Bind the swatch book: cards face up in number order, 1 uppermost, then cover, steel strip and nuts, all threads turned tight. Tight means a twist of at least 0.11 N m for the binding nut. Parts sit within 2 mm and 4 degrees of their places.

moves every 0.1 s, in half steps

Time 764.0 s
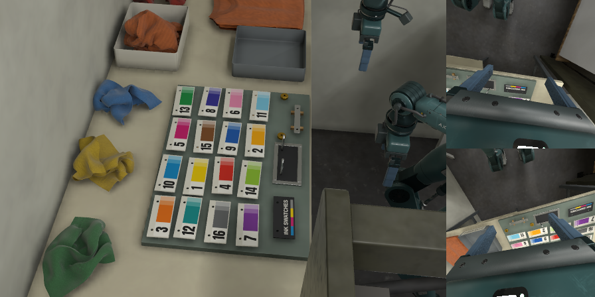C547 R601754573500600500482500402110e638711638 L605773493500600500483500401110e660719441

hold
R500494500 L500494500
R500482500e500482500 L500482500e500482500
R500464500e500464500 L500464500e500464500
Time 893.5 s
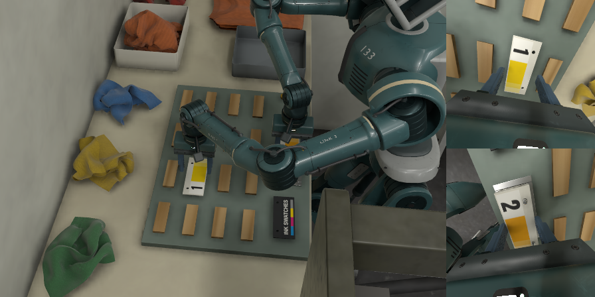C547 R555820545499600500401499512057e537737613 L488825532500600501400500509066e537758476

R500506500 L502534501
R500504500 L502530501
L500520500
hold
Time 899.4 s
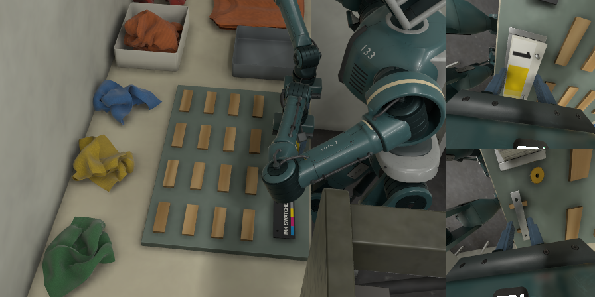C547 R566823590499600500401499512028e551734656 L555819546500600500400500509057e540765473

L500506500500500500510
L500502500500500500509
hold
L500500500
hold
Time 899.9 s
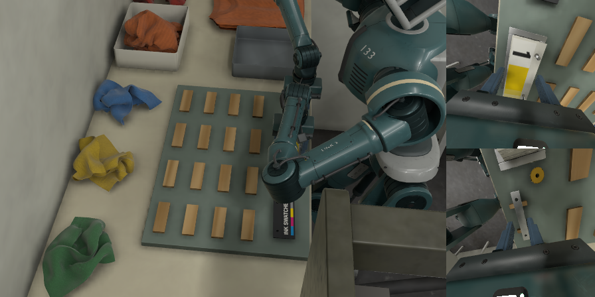C547 R566823590499600500401499512028e551734656 L555820546500600500400500509066e541765473

L501486498
L499466493
L495462464
L490472426500498500500
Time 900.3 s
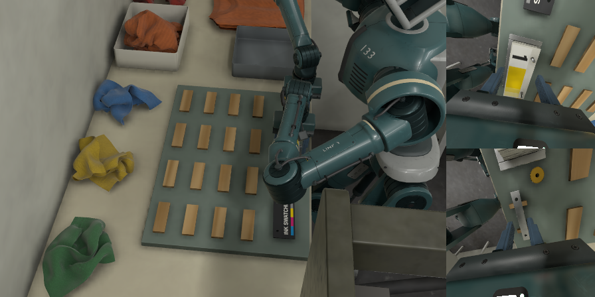C547 R566823590499600500401499512028e551734656 L554814541500600500400500509066e541762470

L487490400
L485504392501498498500
L485518392
L485528394498498499500
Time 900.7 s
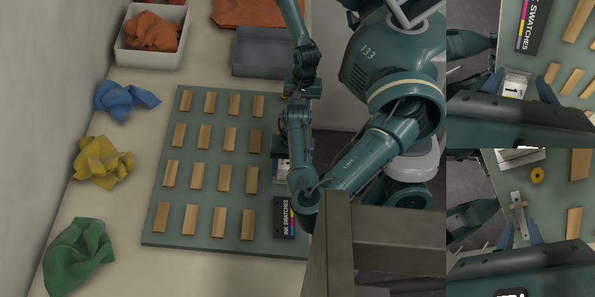C547 R566823590499600500401499512028e551734656 L551815518500600501400500508066e554757446

L486534397498498499500
L487536400
L488532416500498500500
L492522440
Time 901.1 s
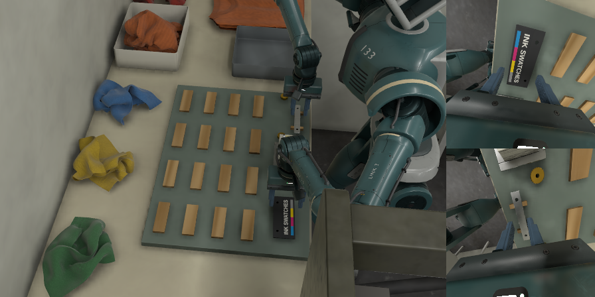C547 R566823590499600500401499512028e551734656 L548822498500600501400500507066e571752430

L495512469
L497504487
hold
hold
L499500502
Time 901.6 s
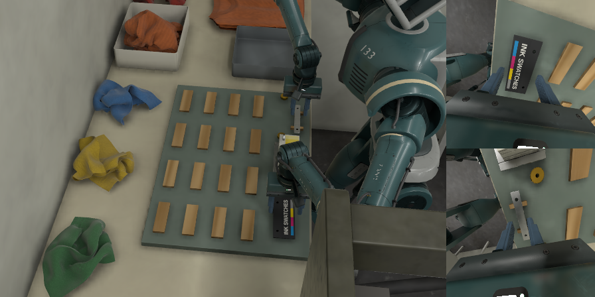C547 R566823590499600500401499512028e551734656 L548823496500600500400500507066e575751428

hold
hold
L499500502
hold
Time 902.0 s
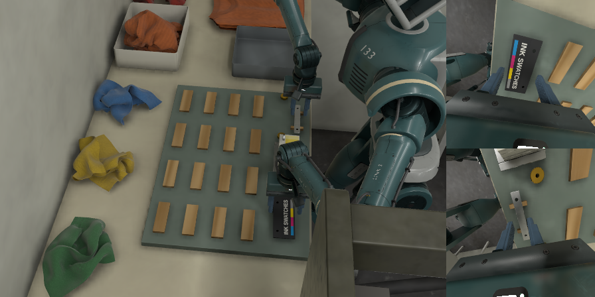C547 R566823590499600500401499512028e551734656 L548823496500600500400500507066e575751428

hold
L501516498
L502530496
L502534496
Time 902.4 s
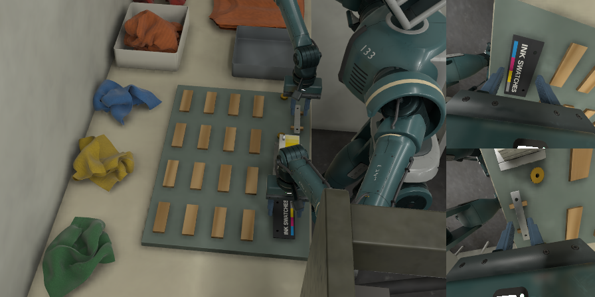C547 R566823590499600500401499512028e551734656 L548827496500600500400500506066e575752429

L501528498
L500518500
L500508500
L500502500
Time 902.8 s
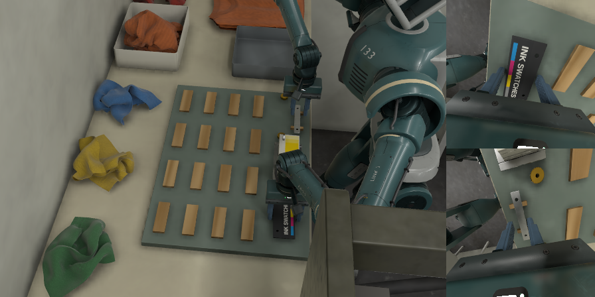C547 R566823590499600500401499512028e551734656 L548831495500600500400500506066e575754429

hold
L500500500500500500486
hold
hold
hold
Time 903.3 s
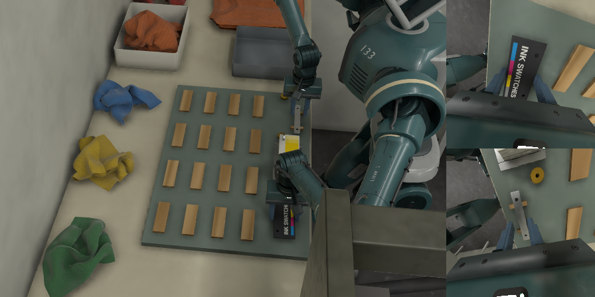C547 R566823590499600500401499512028e551734656 L548831495500600500400500507057e575754429

hold
hold
L500490500
L500470500
L499444502
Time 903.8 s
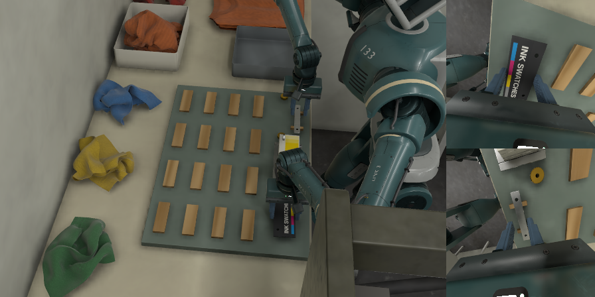C547 R566823590499600500401499512028e551734656 L548828495500600500400500506057e575753429

L500416504
L504418529
L509446567e436500535
R500500500 L513474596498502499500
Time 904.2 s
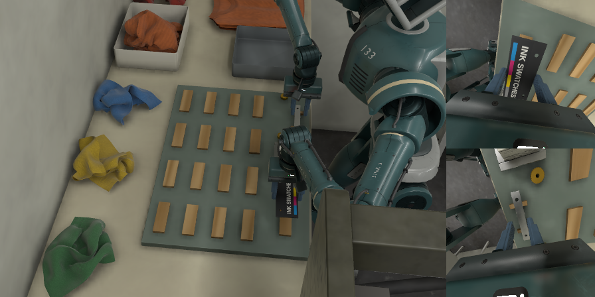C547 R566823590499600500401499512028e551734656 L549813502500600501400500507057e569750431

L513490605
L515498608500502500500
L515500608502502501500
L515500608502502501500
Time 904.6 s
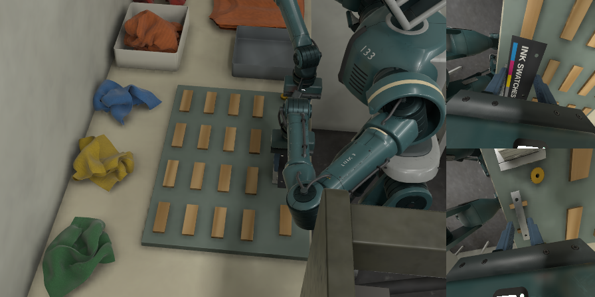C547 R566823590499600500401499512028e551734656 L552812525500600500400500508057e549757451

L515502606500502500500e438520612
L514504589500502500500
L510506565
L505508538
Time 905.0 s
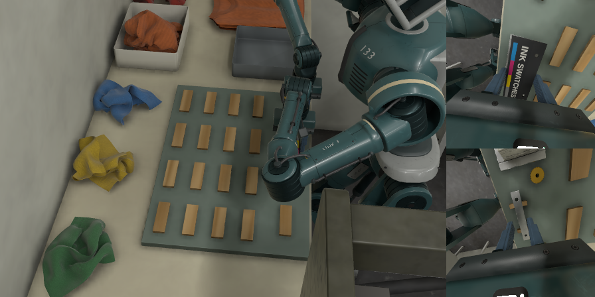C547 R566823590499600500401499512028e551734656 L555812544500600500400500509057e539761471

L502508514
L499506502
hold
hold
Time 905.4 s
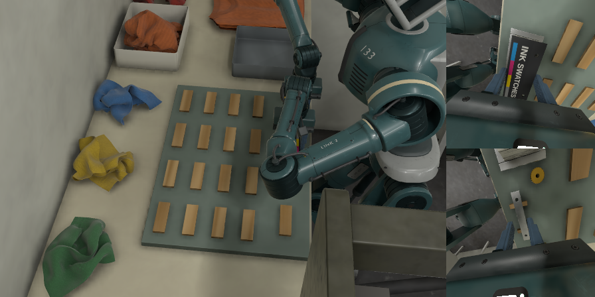C547 R566823590499600500401499512028e551734656 L555814546500600500400500509057e539762473

hold
hold
hold
L501498498
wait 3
L500502500
L499506502500502500500
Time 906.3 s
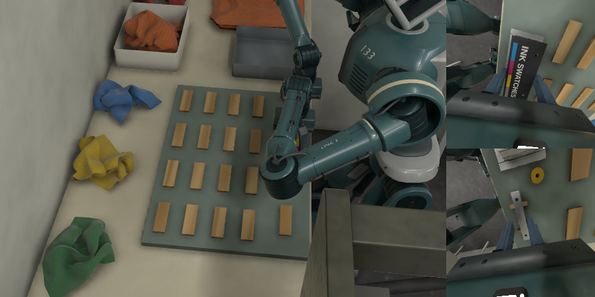C547 R566823590499600500401499512028e551734656 L555814546500600500400500509057e539762473

L499510502
L499512502
L502514501
L500512500
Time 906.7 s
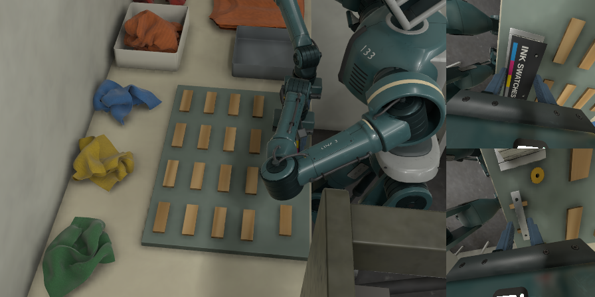C547 R566823590499600500401499512028e551734656 L555816546500600500401500510057e539763473

L500510500
L500508500
L498504499
L498502499
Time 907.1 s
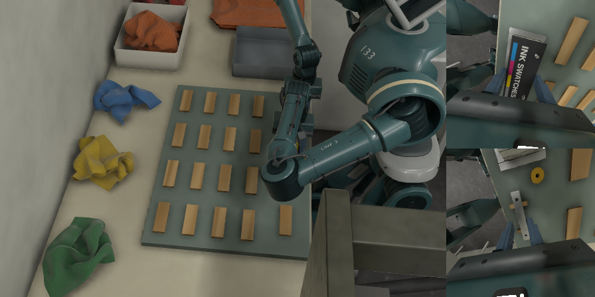C547 R566823590499600500401499512028e551734656 L555818546500600500401500510057e540764473

L503502499
hold
L501502503
L499502502
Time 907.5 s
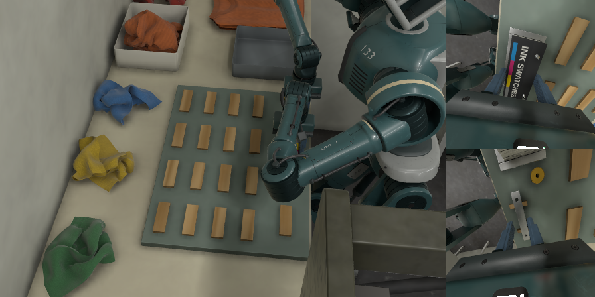C547 R566823590499600500401499512028e551734656 L555818546500600500400500510057e540764473

L499502497
hold
L502500501
L502502501
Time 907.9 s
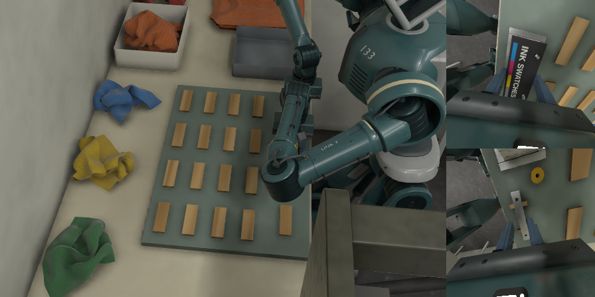C547 R566823590499600500401499512028e551734656 L555818546500600500401500510057e540764473

L500504500
hold
hold
R497516501e506522510 L500502500e500502500
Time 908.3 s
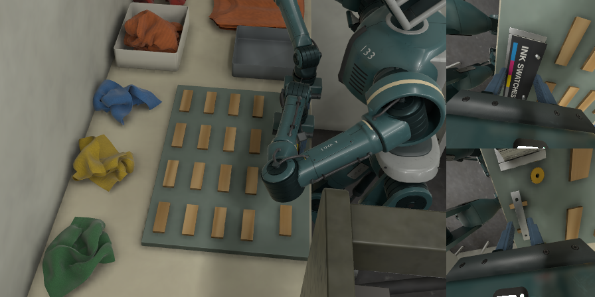C547 R566823590499600500401499512028e551734656 L555819546500600500400500510057e540764473

R495530502498498499500e513544515 L500504500
R496536503
R499530502500500500500
R500520500
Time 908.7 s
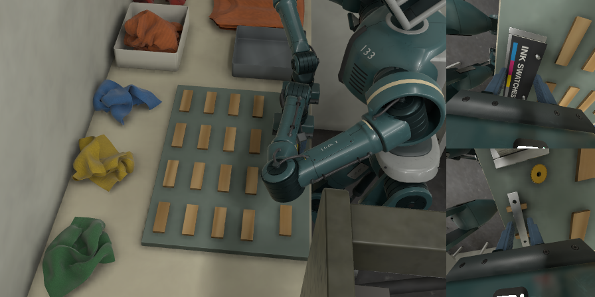C547 R565830590500600500401500512028e553742658 L555819546500600500401500510057e540764473

hold
R500502500
R500500500500500500484 L500500500500500500510
L500500500500500500507
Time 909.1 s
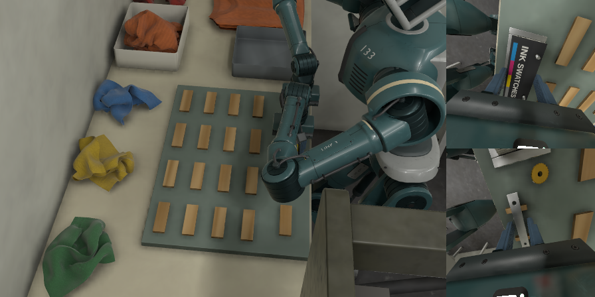C547 R565831590500600500401500512027e552743657 L555819546500600500400500510059e540764473

hold
hold
R500498500 L500496500
R497482501 L499482497
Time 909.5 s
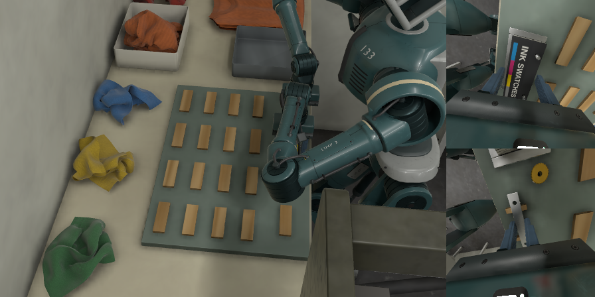C547 R565831590500600500401500512017e552742657 L555819546500600500400500510064e540764473

R494462499 L495466487
R487434498 L487466454
R484418492 L478478418
R478430462e480448468 L475490398
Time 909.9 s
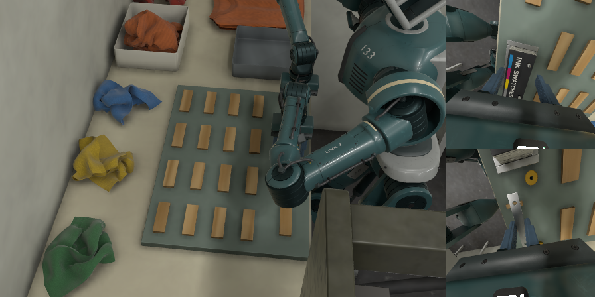C547 R563818590500600500401500512017e554734660 L552813537500600500401500510064e543759463

R474454431 L472494395
R473478411 L470494394
R474494404500500500500 L472492395
R473502402 L473492393
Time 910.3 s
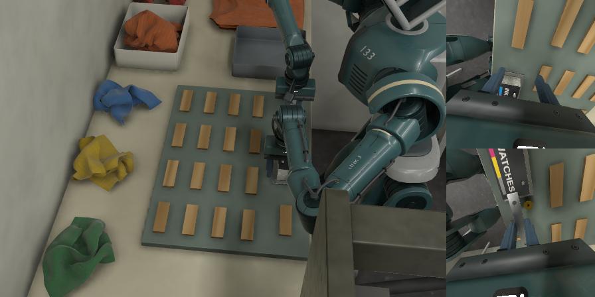C547 R557812572500600500401500512017e543731642 L546811514500600500401500510064e558753440

R472502399 L472490395500500500500
R473502402e474506404 L473490397
R474502409e482504411 L475490403
R481506430499500502500e490508430 L480494423
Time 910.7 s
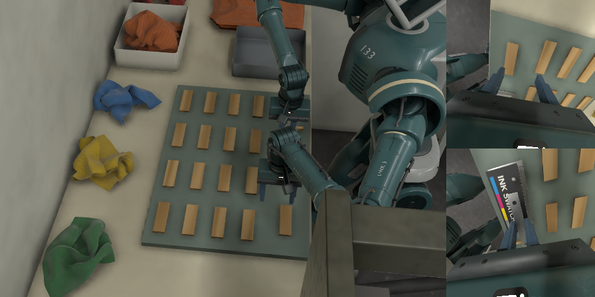C547 R552812551500600500401500512017e537733622 L541809492500600501401500510064e576745426

R486508455e495510455 L486496448
R490506479e499512479 L492498476
R496506494e499506497 L497498492
Re500500500
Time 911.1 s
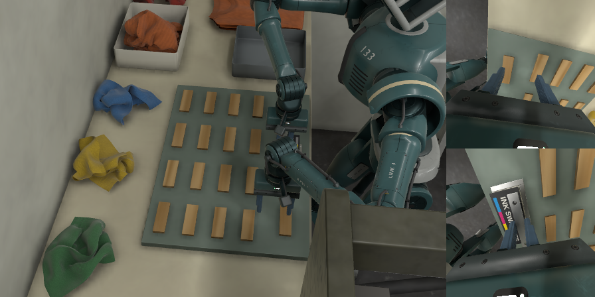C547 R550814545500600500401500512017e537735616 L539809485500600500401500510064e582743424

hold
hold
hold
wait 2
R499502502
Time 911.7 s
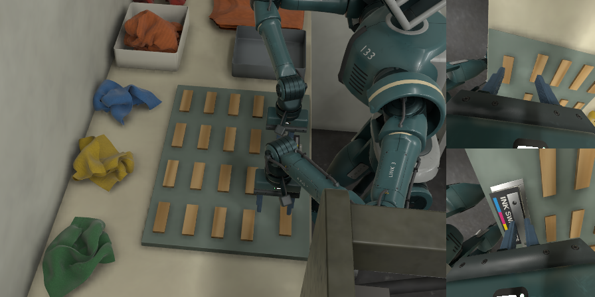C547 R550814545500600500401500512017e537734616 L539809485500600500401500510064e582743424

R499504502
R500506500
R501510498
R500514500
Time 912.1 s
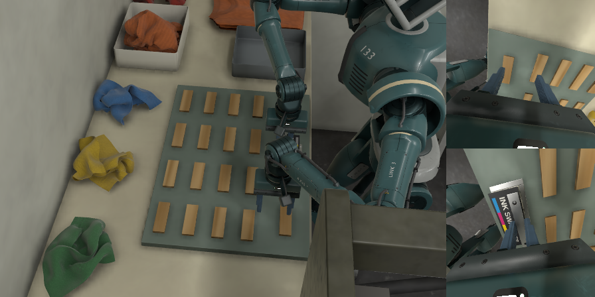C547 R550815545500600499401500512017e537735616 L539809485500600500401500510064e582743424

R500514500
R500514500
R499510502
R497504501
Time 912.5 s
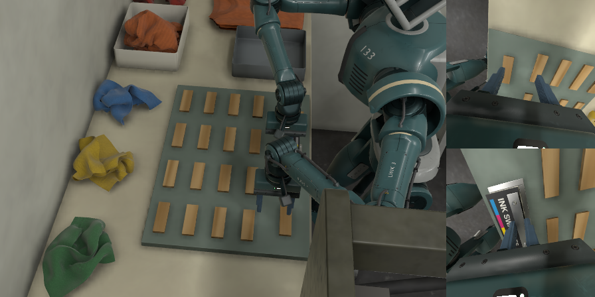C547 R550818545500600499401500512017e537737616 L539809485500600500401500510064e582743424

R500502500
R503502499
R502502501
R501502503
R499500502
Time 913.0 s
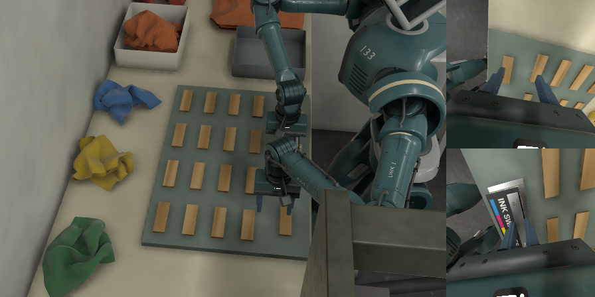C547 R550818545500600499401500512017e537737616 L539809485500600500401500510064e582743424

R498502499
R500502500
R504500502
R502502501
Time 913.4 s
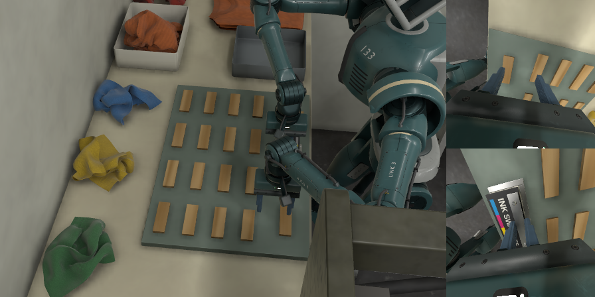C547 R550818545500600499401500512017e537737616 L539809485500600500401500510064e582743424

R499504502
hold
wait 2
R500502500502500501500
R502502501
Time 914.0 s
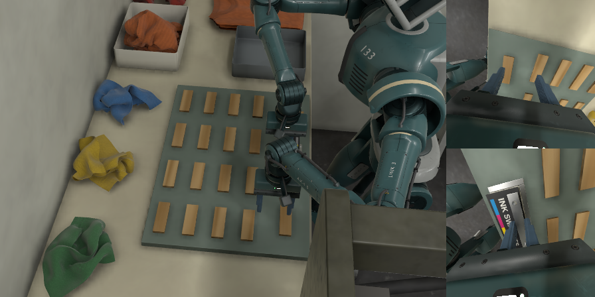C547 R550818545500600500401500512017e537737615 L539809485500600500401500510064e582743424

R499502502503500499500
R496502503
R497502501
R499502497
